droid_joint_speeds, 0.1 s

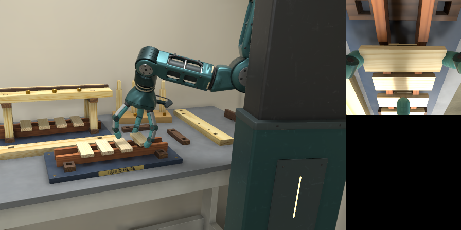R joints -77 0 102 -33 -91 -87, 197 334 74, -7 25 -97, -96 24 13, 92, tips 0 -63 153, 53 30 153, -34 20 152. Torso joints 812. Base. Camera -749 392 425, 94 -18 -28, -18 -98 5

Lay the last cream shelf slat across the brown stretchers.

[0.00, 0.01, -0.04, 0.00, 0.03, 0.01, 0.48, 0.000, 0.000, 0.000, 0.000, 0.000, 0.000, 0.000, 0.000, 0.000, 0.000, 0.000, 0.000, 0.00]
